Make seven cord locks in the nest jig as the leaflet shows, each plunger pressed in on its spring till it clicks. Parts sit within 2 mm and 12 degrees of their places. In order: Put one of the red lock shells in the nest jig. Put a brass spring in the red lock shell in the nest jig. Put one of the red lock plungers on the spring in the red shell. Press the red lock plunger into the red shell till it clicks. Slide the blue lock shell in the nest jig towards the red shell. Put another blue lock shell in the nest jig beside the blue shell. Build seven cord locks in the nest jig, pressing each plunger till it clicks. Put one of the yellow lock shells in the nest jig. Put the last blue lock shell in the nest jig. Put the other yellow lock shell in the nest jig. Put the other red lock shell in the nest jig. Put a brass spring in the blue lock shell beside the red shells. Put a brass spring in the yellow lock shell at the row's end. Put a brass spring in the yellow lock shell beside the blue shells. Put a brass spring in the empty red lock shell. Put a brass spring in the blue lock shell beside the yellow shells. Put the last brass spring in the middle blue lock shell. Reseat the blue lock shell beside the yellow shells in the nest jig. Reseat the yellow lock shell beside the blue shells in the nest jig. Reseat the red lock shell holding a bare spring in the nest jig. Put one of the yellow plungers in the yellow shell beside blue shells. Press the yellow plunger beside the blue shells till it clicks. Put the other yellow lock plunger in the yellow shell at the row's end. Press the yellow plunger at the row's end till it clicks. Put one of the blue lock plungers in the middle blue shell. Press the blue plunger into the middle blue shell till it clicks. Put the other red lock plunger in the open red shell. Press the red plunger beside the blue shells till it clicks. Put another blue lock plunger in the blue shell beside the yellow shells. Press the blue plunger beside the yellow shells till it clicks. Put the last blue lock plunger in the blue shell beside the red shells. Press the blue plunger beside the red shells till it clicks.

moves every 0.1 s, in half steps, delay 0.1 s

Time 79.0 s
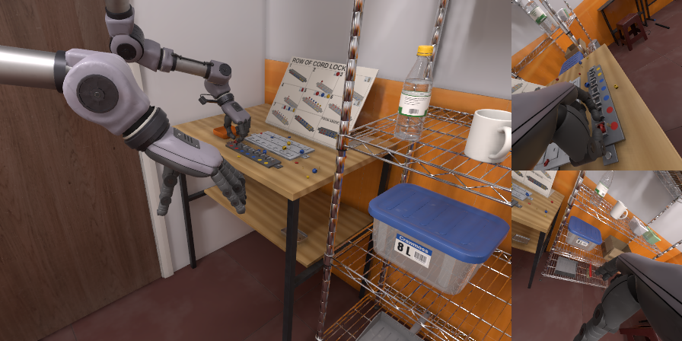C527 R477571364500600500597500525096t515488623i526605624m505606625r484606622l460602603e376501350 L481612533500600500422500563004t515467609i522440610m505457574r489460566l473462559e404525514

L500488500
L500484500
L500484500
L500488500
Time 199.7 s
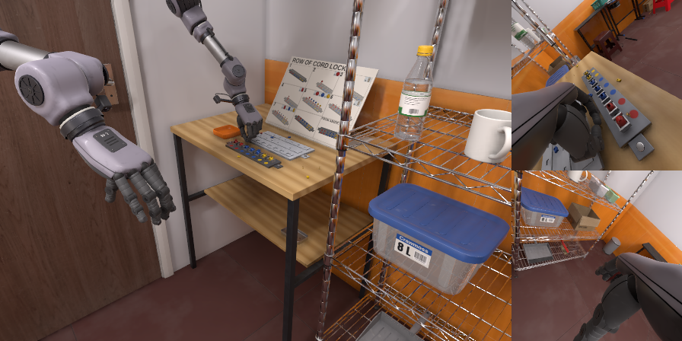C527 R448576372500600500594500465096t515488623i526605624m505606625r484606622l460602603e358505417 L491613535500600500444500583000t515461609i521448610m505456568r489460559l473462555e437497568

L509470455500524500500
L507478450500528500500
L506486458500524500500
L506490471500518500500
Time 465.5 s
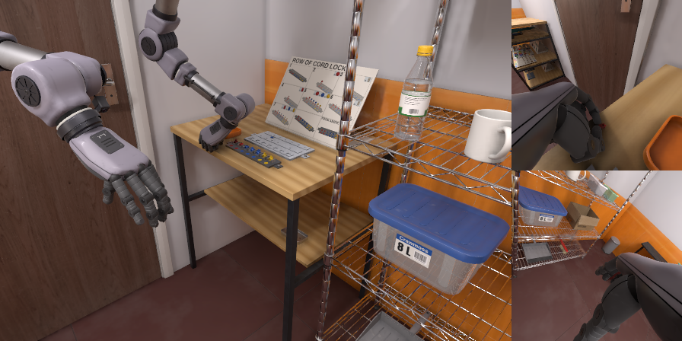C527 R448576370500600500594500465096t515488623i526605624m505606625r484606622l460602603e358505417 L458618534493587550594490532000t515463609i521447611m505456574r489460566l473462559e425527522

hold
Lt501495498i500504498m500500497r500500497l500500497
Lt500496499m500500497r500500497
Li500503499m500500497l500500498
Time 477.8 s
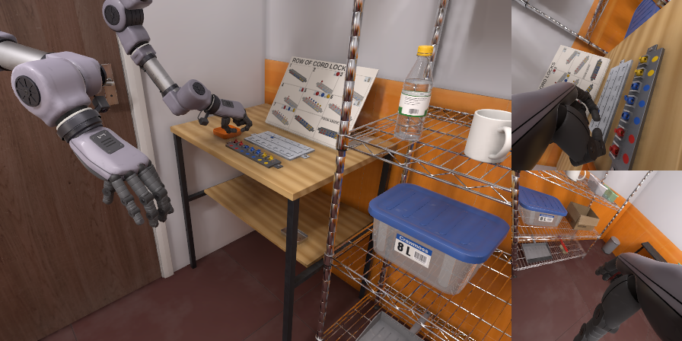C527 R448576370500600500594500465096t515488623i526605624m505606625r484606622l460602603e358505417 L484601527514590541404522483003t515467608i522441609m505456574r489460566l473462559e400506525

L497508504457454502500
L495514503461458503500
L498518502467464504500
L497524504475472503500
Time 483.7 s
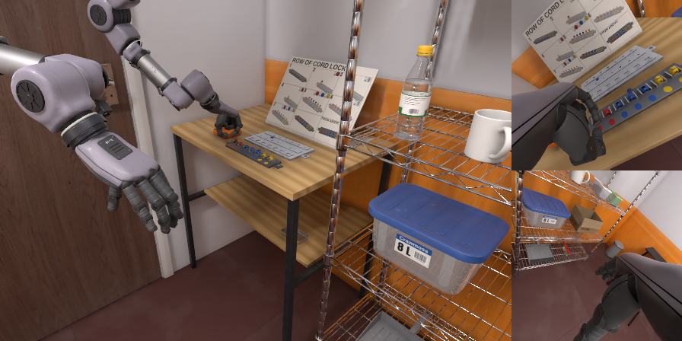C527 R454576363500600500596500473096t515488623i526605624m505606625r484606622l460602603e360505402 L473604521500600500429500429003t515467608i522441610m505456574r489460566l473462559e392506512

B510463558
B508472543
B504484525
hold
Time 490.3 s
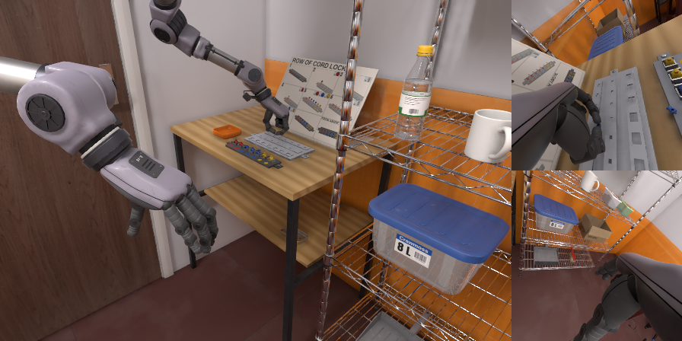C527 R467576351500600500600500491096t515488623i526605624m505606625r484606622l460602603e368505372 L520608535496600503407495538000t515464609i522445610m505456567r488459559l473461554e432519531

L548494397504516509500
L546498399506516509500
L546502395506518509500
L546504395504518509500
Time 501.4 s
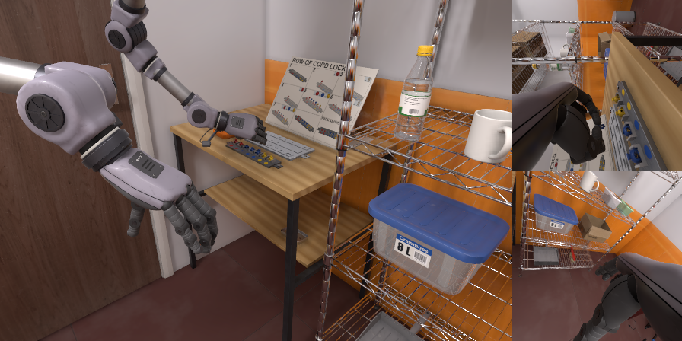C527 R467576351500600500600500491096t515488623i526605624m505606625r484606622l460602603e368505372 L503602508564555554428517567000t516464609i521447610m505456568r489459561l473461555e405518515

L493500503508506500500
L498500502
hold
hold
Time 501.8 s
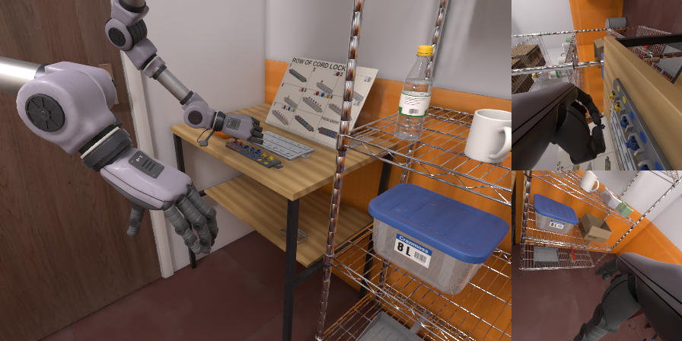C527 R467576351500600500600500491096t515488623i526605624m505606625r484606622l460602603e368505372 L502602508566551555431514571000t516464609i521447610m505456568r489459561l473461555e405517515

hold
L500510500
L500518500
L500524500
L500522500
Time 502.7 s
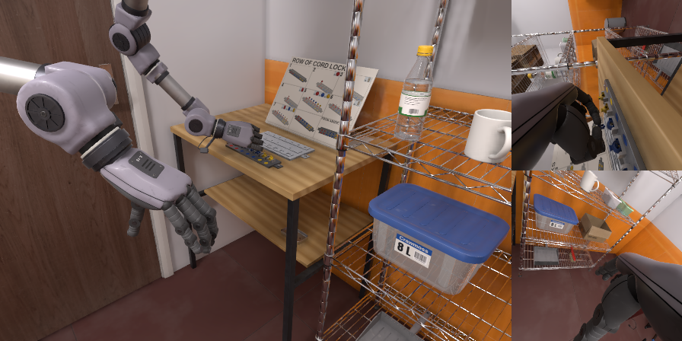C527 R467576351500600500600500491096t515488623i526605624m505606625r484606622l460602603e368505372 L502608508566551555431515571000t516464609i521447610m505456568r489459561l473461555e407521513

hold
L500502500
hold
L500500500502500500500
hold
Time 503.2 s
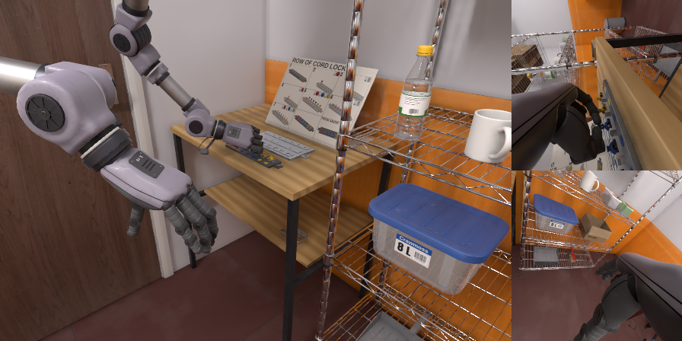C527 R467576351500600500600500491096t515488623i526605624m505606625r484606622l460602603e368505372 L502609508566551555431514571000t516464609i521447610m505456568r489459561l473461555e408521512

hold
L500502500
L500504500
L500504500
L500504500
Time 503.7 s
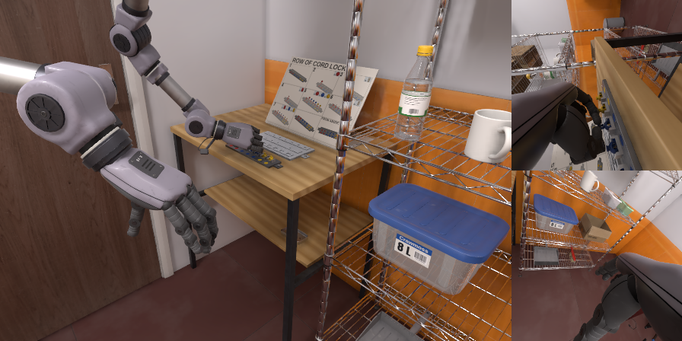C527 R467576351500600500600500491096t515488623i526605624m505606625r484606622l460602603e368505372 L502609509566551555431514571000t516464609i521447610m505456568r489459561l473461555e408521512

L500504500
Lt501498499i500503498
Lt500499500i500501500
Lt500501500i500499500
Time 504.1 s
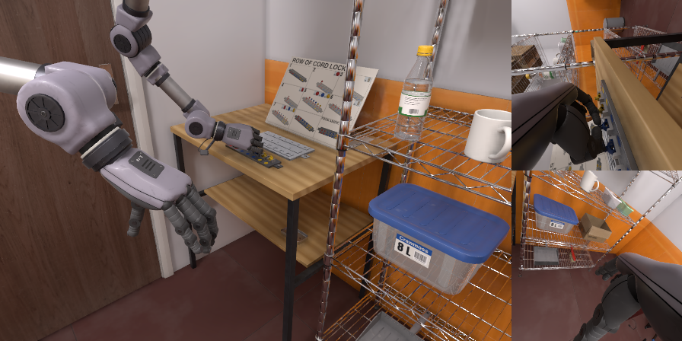C527 R467576351500600500600500491096t515488623i526605624m505606625r484606622l460602603e368505372 L502610508566551555431514571000t516464609i521447610m505456568r489459561l473461555e408522512

hold
Lt500502500i500498500
Lt500504500i501494500m500500503r500500502l500501502
Lm500500504r500501504l500501503
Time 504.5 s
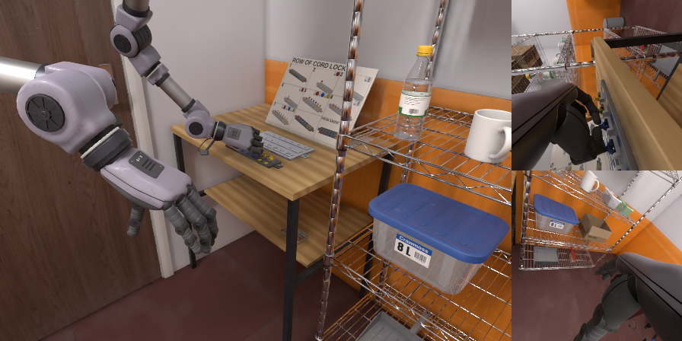C527 R467576351500600500600500491096t515488623i526605624m505606625r484606622l460602603e368505372 L502610508566551555431514571000t516465609i521446610m505456568r489459561l473461555e408522512

Lt500501500m500500505r500501504l500501503
Lt500499500m500500504r500501503l500500502
Ll500500502
Lr500500501
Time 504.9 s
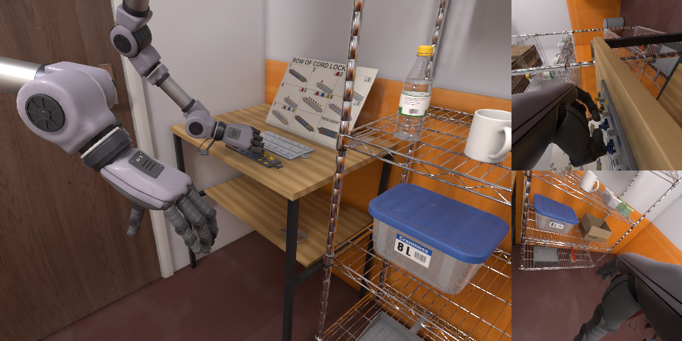C527 R467576351500600500600500491096t515488623i526605624m505606625r484606622l460602603e368505372 L502610508566551555431514571003t516467609i522441610m505457573r489460565l473462558e408522512

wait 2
L500488500
L500476500496498501500
L500468500487486502500
L498468500479474504500
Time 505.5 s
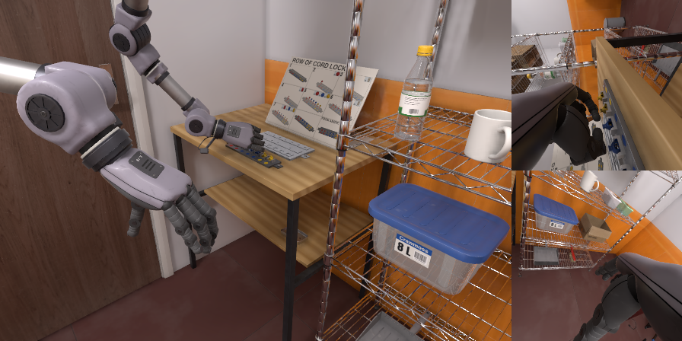C527 R467576351500600500600500491096t515488623i526605624m505606625r484606622l460602603e368505372 L502607509565553555429515569003t516467609i522441610m505457574r489460566l473462560e406520513

L499472496471464505500
L499476496464460505500
L498482498462456505500
L498486500462454505500
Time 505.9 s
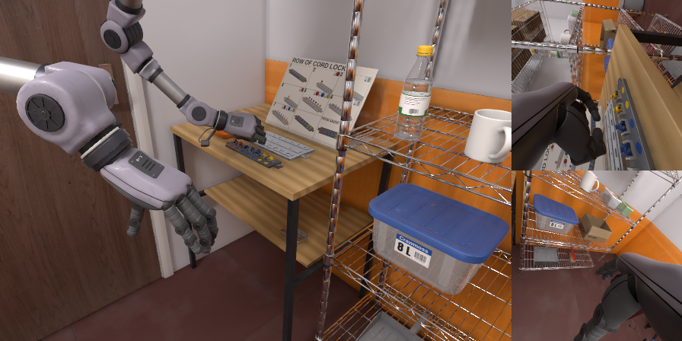C527 R467576351500600500600500491096t515488623i526605624m505606625r484606622l460602603e368505372 L501602508550565556416523548003t516467609i522441610m505457574r489460566l473462560e402519510

L498490500462454505500
L500492500462454505500
L500496500464456505500
L500498502462454505500
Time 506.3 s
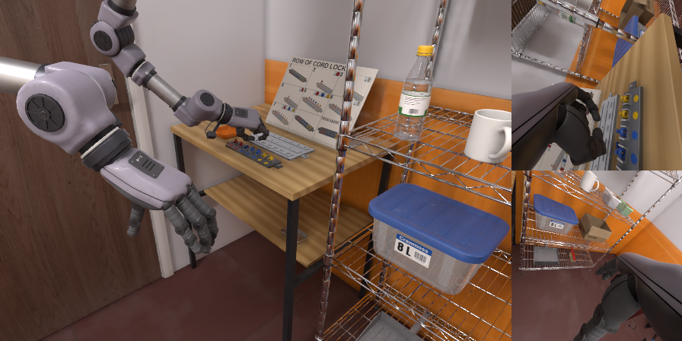C527 R467576351500600500600500491096t515488623i526605624m505606625r484606622l460602603e368505372 L500601508530582548405527512003t516467609i522441610m505457574r489460566l473462560e399520501

L500500502462454507500
L499502504462454507500
L498506502464454507500
L495508503464456507500
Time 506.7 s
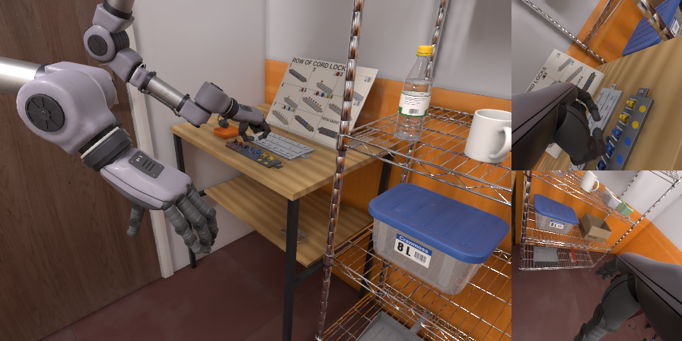C527 R467576351500600500600500491096t515488623i526605624m505606625r484606622l460602603e368505372 L499602508512595530406521474003t516467609i522441610m505457574r489460566l473462560e399523491

L498514502466458508500
L497518504470462507500
L497522504477470504500
L497524504485480503500
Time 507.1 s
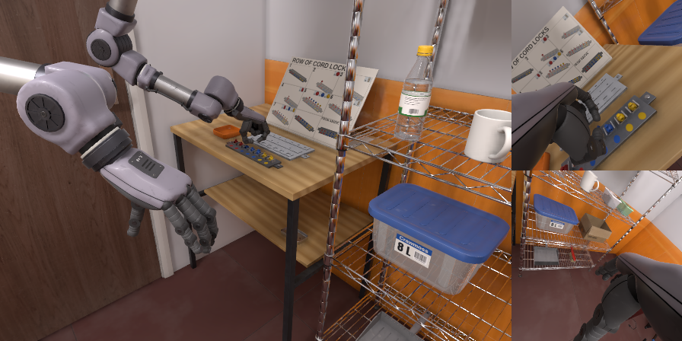C527 R467575351500600500600500491096t515488623i526605624m505606625r484606622l460602603e368505372 L498605507502600505419504442003t516467609i522441610m505457574r489460566l473462560e403526488

L500518502493490503500
L502508500
L500504500
L498502500500500500500
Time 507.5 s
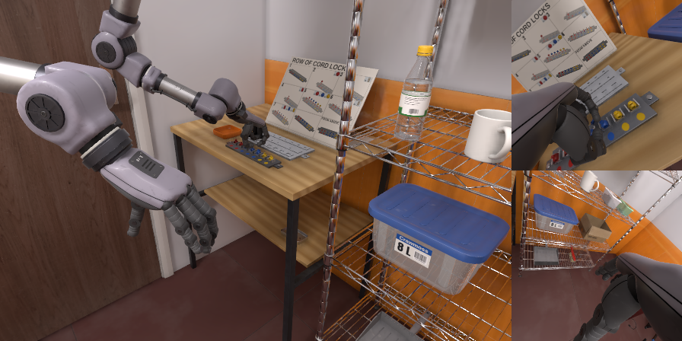C527 R467575351500600500600500491096t515488623i526605624m505606625r484606622l460602603e368505372 L498608507500600500423500436003t516467609i522441610m505457574r489460566l473462560e404527488

hold
hold
L500508500
L500516500
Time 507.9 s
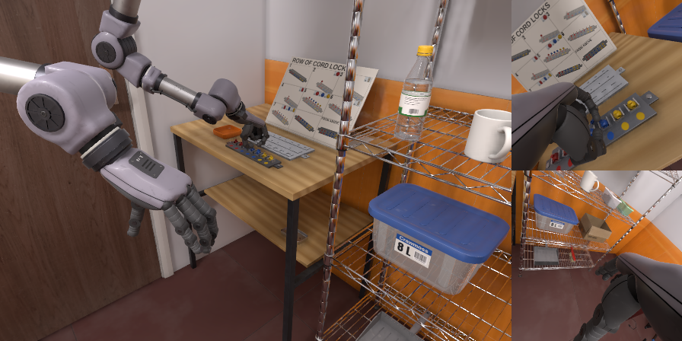C527 R467576351500600500600500491096t515488623i526605624m505606625r484606622l460602603e368505372 L497608507500600500423500436003t516467609i522441610m505457574r489460566l473462560e404527488

L500516500
L500508500
L500506502
L500508502
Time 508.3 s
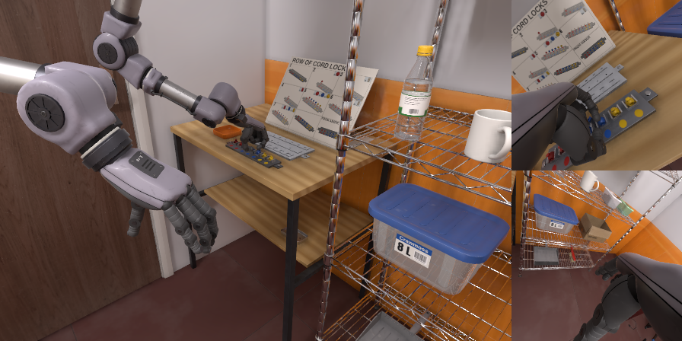C527 R467576351500600500600500491096t515488623i526605624m505606625r484606622l460602603e368505372 L497611507500600500423500436003t516467609i522441610m505457574r489460566l473462560e405527488

L498510502
L496514501500500502500
L494518501i500498501
L492522500i500497502
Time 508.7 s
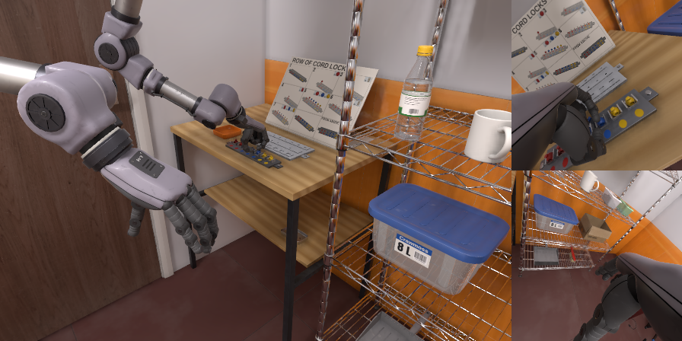C527 R468576351500600500600500491096t515488623i526605624m505606625r484606622l460602603e368505372 L498612508501600500423501436001t516467609i522444607m505457574r489460566l473462560e406528488

L490522498i500496504
L488524498i501495506
Li501494507
L486520497i501493508
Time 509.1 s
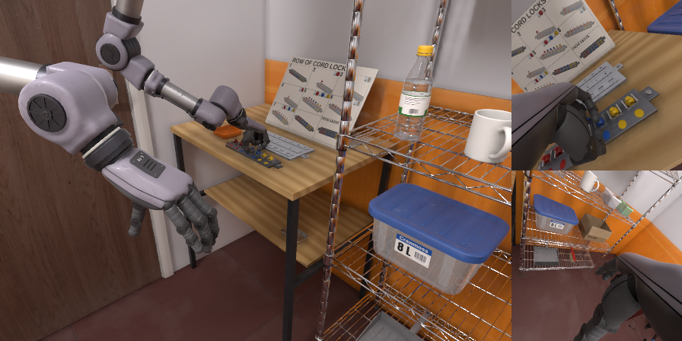C527 R468576352500600500600500491096t515488623i526605624m505606625r484606622l460602603e368505372 L498613508501600500423501437001t516466609i522444605m505457574r489460566l473462560e406528488

Li501492509
L486518497i501491509
L487514495i501490510
L485510493i501489510
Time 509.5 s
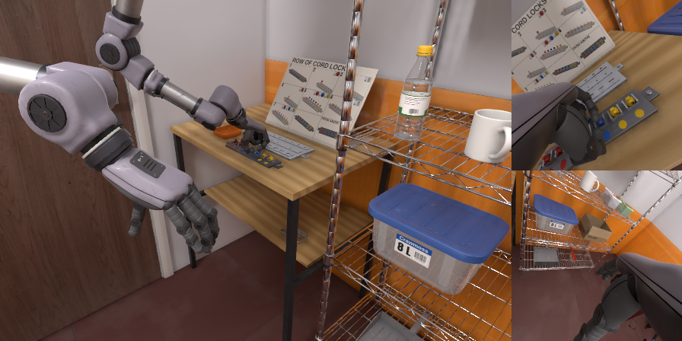C527 R468576352500600500600500491096t515488623i526605624m505606625r484606622l460602603e368505372 L498613508502600500423501437001t516466609i522444606m505457574r489460566l473462560e406528488

L487506493
L489504494i501489508
L493504495
L494502497
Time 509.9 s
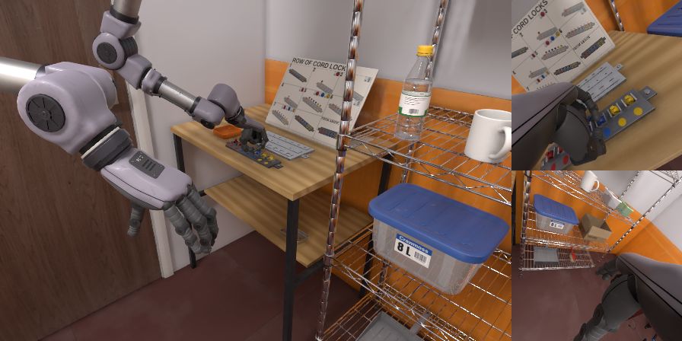C527 R467576351500600500600500491096t515488623i526605624m505606625r484606622l460602603e368505372 L497611507501600500423501436003t516466609i522439612m505457574r489460566l473462560e405527488

L498502498
L498502498500500500500i501494503
L498502498i500496502
L498500500i500497501
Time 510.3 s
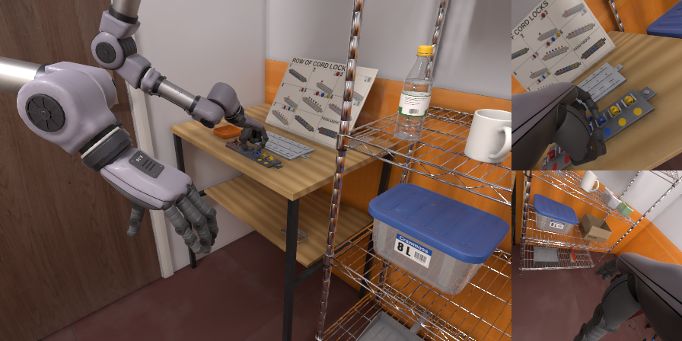C527 R467576351500600500600500491096t515488623i526605624m505606625r484606622l460602603e368505372 L496611507501600501423501436005t516467609i522436614m505457574r489460566l473462560e404527487

L500494500i500499500
L500488500i500500499
L500486500i500504497
L500488500i500505497
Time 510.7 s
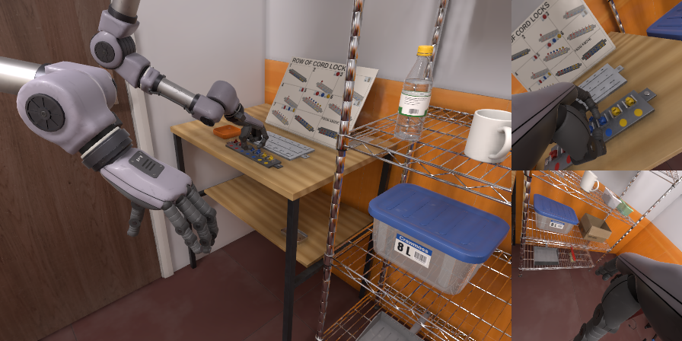C527 R467575351500600500600500491096t515488623i526605624m505606625r484606622l460602603e368505372 L496609507501600500423501436005t516467609i522435613m505457574r489460566l473462560e404527488

Li500504497
L500498500
Li500501499
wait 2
L500496500
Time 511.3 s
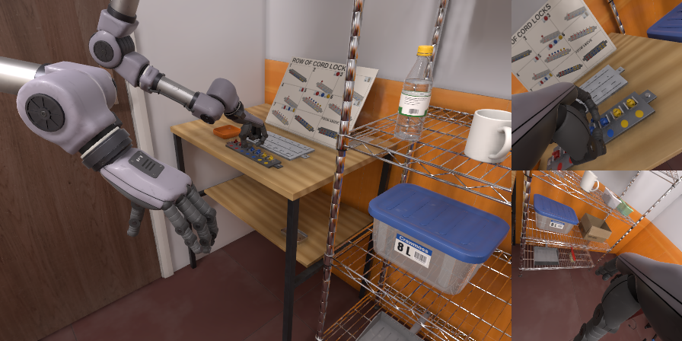C527 R467575351500600500600500491096t515488623i526605624m505606625r484606622l460602603e368505372 L496608507500600500423501436003t516466609i522440610m505457574r489460566l473462560e403526488

L500490500
L500486500
L500484500
L500488500
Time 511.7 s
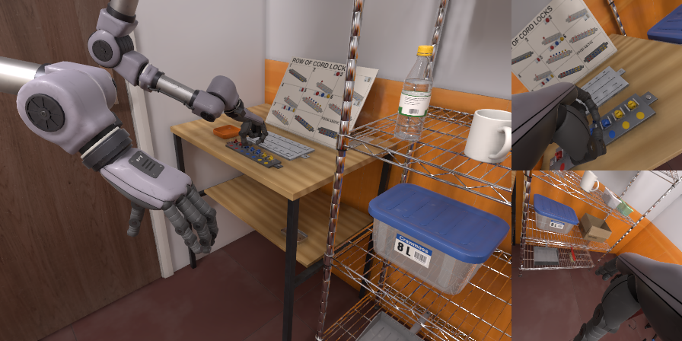C527 R467575351500600500600500491096t515488623i526605624m505606625r484606622l460602603e368505372 L496606507500600500423501436003t516466609i522440610m505457574r489460566l473462560e402526488

hold
hold
B501500499
B504497490
B511491473
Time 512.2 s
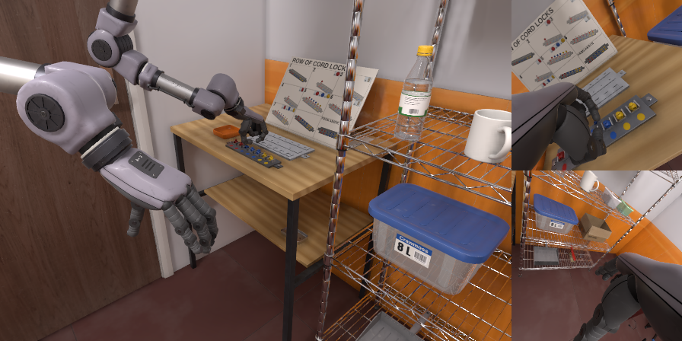C527 R467576351500600500600500491096t515488623i526605624m505606625r484606622l460602603e368505372 L497604506500600500423501437003t516466609i522440610m505457574r489460566l473462560e402525488

B518485455
B523480443
B525478437
B524479439
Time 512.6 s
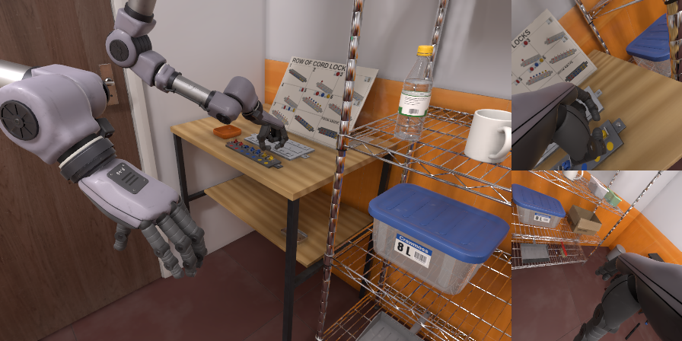C527 R464576340500600500597500477096t515488623i526605624m505606625r484606622l460602603e369505374 L514604490501600500415501447003t516466609i522440610m505457574r489460566l473462560e415525485

B520482449
B514488466
B506495484
hold
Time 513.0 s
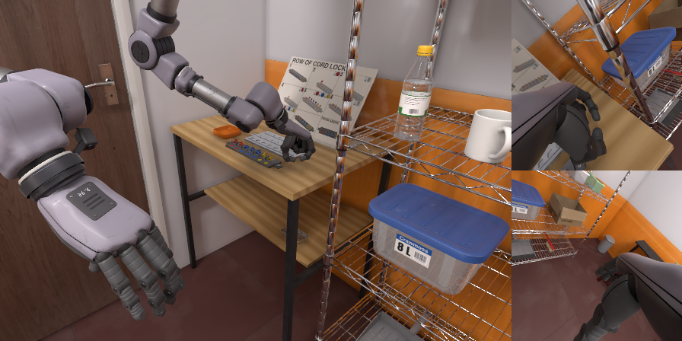C527 R460575328500600500594500465096t515488623i526605624m505606625r484606622l460602603e370505375 L529605470500600500409500459003t516466609i522440610m505457574r489460566l473462560e432526478

hold
hold
hold
hold
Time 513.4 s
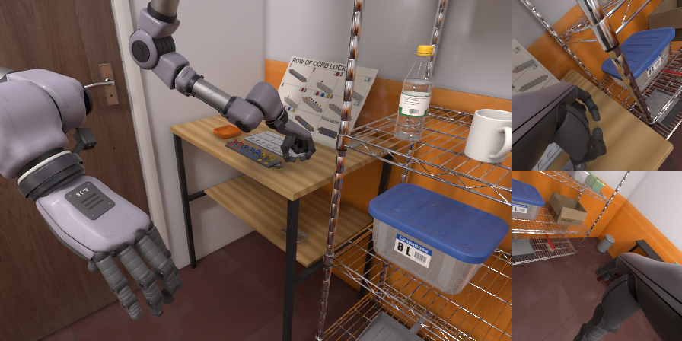C527 R460575329500600500594500465096t515488623i526605624m505606625r484606622l460602603e370505376 L529605471501600500409501459003t516466609i522440610m505457574r489460566l473462560e433525478

hold
L497494507501488504500t500502500i500499500
L491486517500474508500
L487486528502460513500
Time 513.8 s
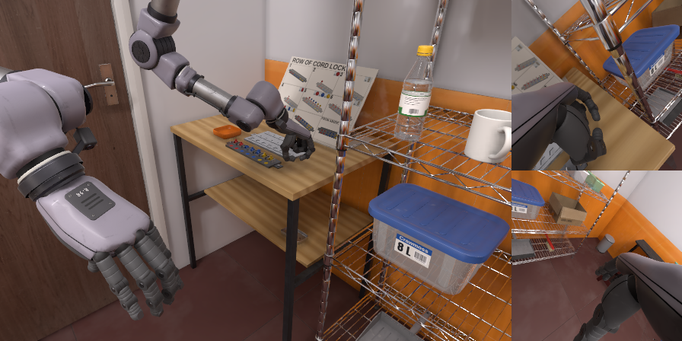C527 R460576329500600500594500465096t515488623i526605624m505606625r484606622l460602603e370505376 L528604472499600501411499454004t516467609i522440610m505457574r489460566l473462560e433526478

L481490535501450516500i500499500
L480492539502442521500
L480494543502438521500
L479496545502438523500
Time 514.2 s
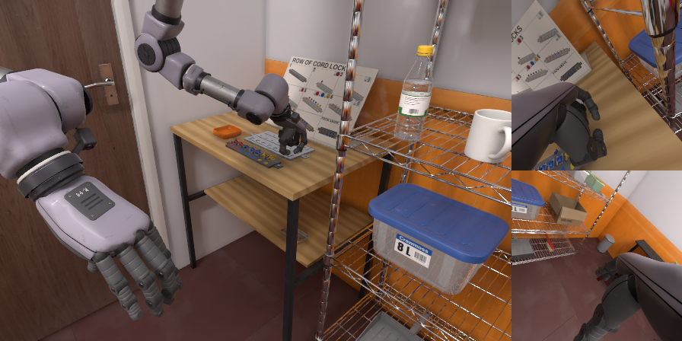C527 R460576329500600500594500465096t515488623i526605624m505606625r484606622l460602603e370505375 L524602480487599498435490425006t516468609i522439610m505457574r489460566l473462560e436527478

L479498545504438523500
L479498545504438523500
L479500545504436523500
L477502547502436523500
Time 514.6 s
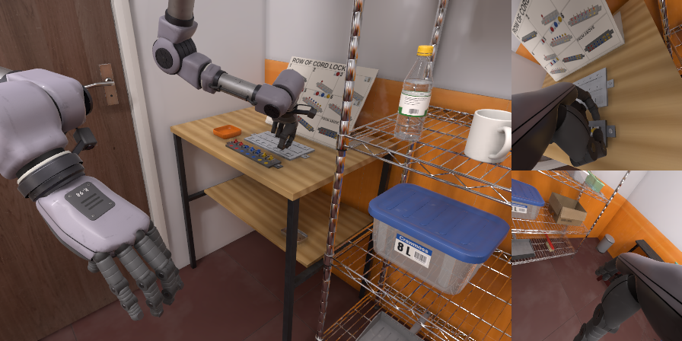C527 R460575329500600500594500465096t515488623i526605624m505606625r484606622l460602603e370505375 L519601488474596491475484404006t516468609i522439610m505457574r489460566l473462560e446529484

L477502547502438523500
L477502547502438523500
L479502547502438523500
L479504547502436523500
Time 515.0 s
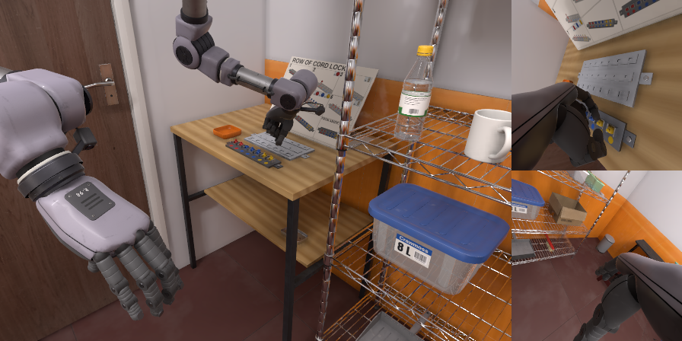C527 R460575329500600500594500465096t515488623i526605624m505606625r484606622l460602603e370505375 L513602498467591477527486405006t516468609i522439610m505457574r489460566l473462560e460526499

L477506549502436523500
L475508548502436523500
L475508548502438521500
L475510546502438521500
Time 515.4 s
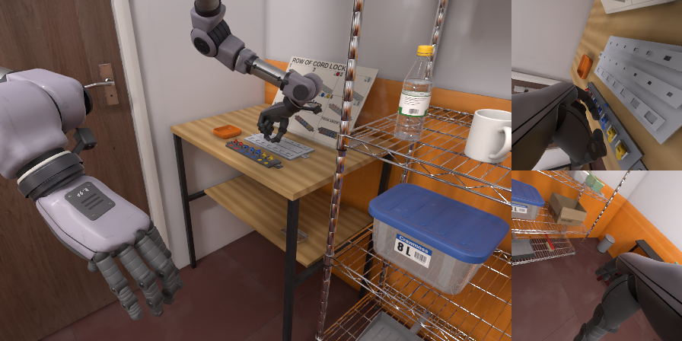C527 R460576329500600500594500465096t515488623i526605624m505606625r484606622l460602603e370505375 L509603506466587465563494423006t516468609i522439610m505457574r489460566l473462560e467521508

L475512546502438521500
L477514545500440520500
L478518539501448518500
L483520527502462513500
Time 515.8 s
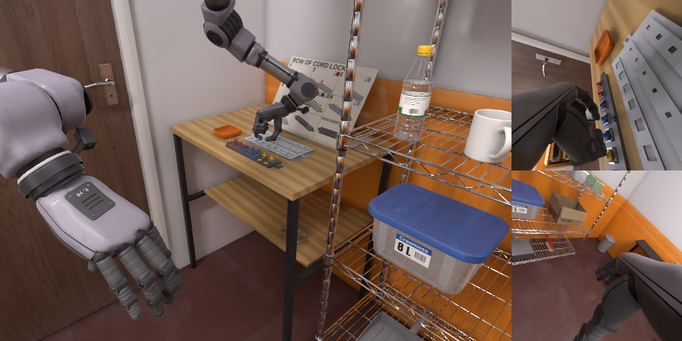C527 R460576329500600500594500465096t515488623i526605624m505606625r484606622l460602603e370505375 L504605515472583452590506456006t516468609i522439610m505457574r489460566l473462560e476516515

L488522518500474508500
L494516511501486504500
L499508504
L500504500
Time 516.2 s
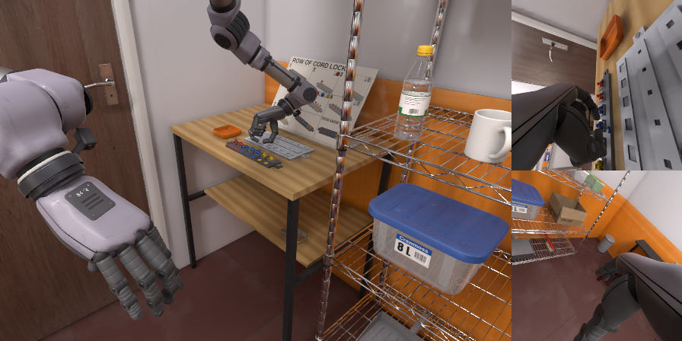C527 R460576329500600500594500465096t515488623i526605624m505606625r484606622l460602603e370505375 L502609518475582448595511472006t516468609i522439610m505457574r489460566l473462560e481517513

hold
hold
hold
L496508497491492502500
L493516495485486505500
